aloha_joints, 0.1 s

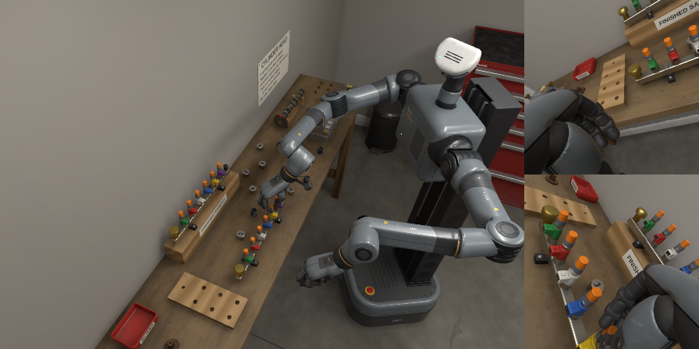R joints 77 15 -58 59 -136 70 -131, 652 132 110, 1 0 -100, 99 17 1, 8, tips 17 33 124, 24 55 124, 6 60 124, -14 43 57. L joints 4 93 -6 108 81 -52 19, 560 464 162, 0 0 -100, -100 7 0, 41, tips 17 -18 124, 26 -75 124, 6 -76 125, -13 -40 67. Torso joints 664. Base. Camera 770 1046 1194, -6 -71 -71, -100 9 0
[0.063, 1.617, -0.097, 1.884, 1.407, -0.905, 0.335, 0.43, 0.017, -0.018, 0.124, 0.026, -0.075, 0.124, 0.006, -0.076, 0.125, -0.013, -0.040, 0.067, 1.346, 0.264, -1.010, 1.036, -2.375, 1.217, -2.293, 0.08, 0.017, 0.033, 0.124, 0.024, 0.055, 0.124, 0.006, 0.060, 0.124, -0.014, 0.043, 0.057, 0.664, 0.000, 0.000, 0.000]

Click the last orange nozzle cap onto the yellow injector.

[0.062, 1.618, -0.096, 1.884, 1.407, -0.905, 0.335, 0.43, 0.017, -0.018, 0.124, 0.026, -0.075, 0.124, 0.006, -0.076, 0.124, -0.013, -0.040, 0.066, 1.347, 0.268, -1.009, 1.041, -2.372, 1.220, -2.294, 0.13, 0.017, 0.032, 0.124, 0.024, 0.058, 0.124, 0.006, 0.063, 0.124, -0.013, 0.043, 0.057, 0.664, 0.000, 0.000, 0.000]
